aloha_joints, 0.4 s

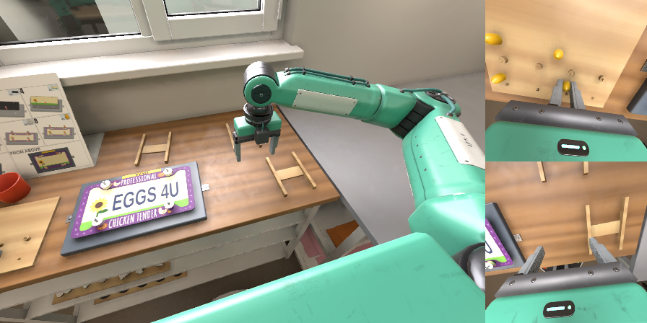R joints 83 43 -77 117 89 -100 74, 500 -167 117, 0 -1 -100, 0 -100 1, 92. L joints 83 90 -93 113 86 -80 23, 438 526 20, 1 -1 -100, 1 -100 1, 15. Torso joints 515. Base. Head -16 48. Camera 129 -21 524, 64 -19 -75, -28 -96 0
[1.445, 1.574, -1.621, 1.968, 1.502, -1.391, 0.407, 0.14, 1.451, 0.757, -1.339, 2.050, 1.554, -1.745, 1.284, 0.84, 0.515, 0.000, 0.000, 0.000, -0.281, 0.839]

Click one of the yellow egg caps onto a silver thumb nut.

[1.463, 1.583, -1.591, 1.977, 1.521, -1.434, 0.403, 0.07, 1.451, 0.757, -1.339, 2.051, 1.554, -1.745, 1.284, 0.84, 0.515, 0.000, 0.000, 0.000, -0.282, 0.838]
